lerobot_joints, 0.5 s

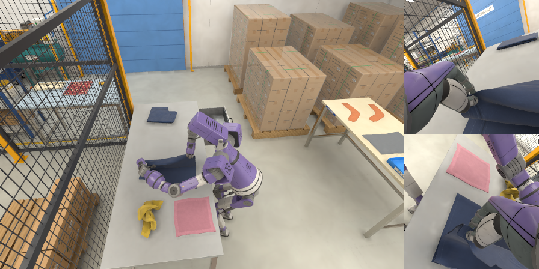R joints 109 29 -61 131 93 -93 0, 330 -10 986, 11 -25 -96, -13 95 -27, 0, tips 16 46 122, 19 61 125, 4 58 124, -12 55 122. L joints 87 31 -43 63 88 -47 -27, 706 134 880, 18 -41 -90, -77 51 -38, 0, tips 18 -46 122, 21 -60 125, 4 -56 124, -12 -52 122. Torso joints 364. Base. Camera -104 1054 2262, 23 -70 -68, -95 -32 1
{"right_j1.pos": 109.2, "right_j2.pos": 28.8, "right_j3.pos": -61.3, "right_j4.pos": 131.1, "right_j5.pos": 92.7, "right_j6.pos": -92.6, "right_j7.pos": 0.5, "right_grip.pos": 0, "right_thumb_x.pos": 16.1, "right_thumb_y.pos": 45.7, "right_thumb_z.pos": 121.6, "right_index_x.pos": 19.2, "right_index_y.pos": 61.1, "right_index_z.pos": 125.4, "right_middle_x.pos": 4.4, "right_middle_y.pos": 58.0, "right_middle_z.pos": 124.3, "right_ring_x.pos": -12.5, "right_ring_y.pos": 54.7, "right_ring_z.pos": 122.0, "left_j1.pos": 86.7, "left_j2.pos": 31.2, "left_j3.pos": -42.8, "left_j4.pos": 62.9, "left_j5.pos": 88.1, "left_j6.pos": -47.0, "left_j7.pos": -27.4, "left_grip.pos": 0, "left_thumb_x.pos": 17.9, "left_thumb_y.pos": -45.9, "left_thumb_z.pos": 121.7, "left_index_x.pos": 21.2, "left_index_y.pos": -60.0, "left_index_z.pos": 125.5, "left_middle_x.pos": 3.8, "left_middle_y.pos": -55.5, "left_middle_z.pos": 124.3, "left_ring_x.pos": -12.4, "left_ring_y.pos": -52.4, "left_ring_z.pos": 122.1, "t1.pos": 364.3, "forward.pos": 0.0, "left.pos": 0.0, "turn_left.pos": 0.0}

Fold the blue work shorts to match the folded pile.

{"right_j1.pos": 109.4, "right_j2.pos": 19.1, "right_j3.pos": -70.5, "right_j4.pos": 130.4, "right_j5.pos": 83.3, "right_j6.pos": -94.4, "right_j7.pos": 7.8, "right_grip.pos": 0, "right_thumb_x.pos": 19.0, "right_thumb_y.pos": 67.8, "right_thumb_z.pos": 109.8, "right_index_x.pos": 19.6, "right_index_y.pos": 41.5, "right_index_z.pos": 117.4, "right_middle_x.pos": 4.4, "right_middle_y.pos": 51.5, "right_middle_z.pos": 121.1, "right_ring_x.pos": -12.5, "right_ring_y.pos": 55.3, "right_ring_z.pos": 121.8, "left_j1.pos": 81.4, "left_j2.pos": 31.9, "left_j3.pos": -37.9, "left_j4.pos": 62.0, "left_j5.pos": 94.6, "left_j6.pos": -45.5, "left_j7.pos": -36.2, "left_grip.pos": 0, "left_thumb_x.pos": 19.3, "left_thumb_y.pos": -68.5, "left_thumb_z.pos": 109.8, "left_index_x.pos": 19.7, "left_index_y.pos": -40.6, "left_index_z.pos": 117.3, "left_middle_x.pos": 4.2, "left_middle_y.pos": -48.9, "left_middle_z.pos": 121.2, "left_ring_x.pos": -12.4, "left_ring_y.pos": -53.2, "left_ring_z.pos": 122.0, "t1.pos": 364.4, "forward.pos": 0.0, "left.pos": 0.0, "turn_left.pos": 0.0}
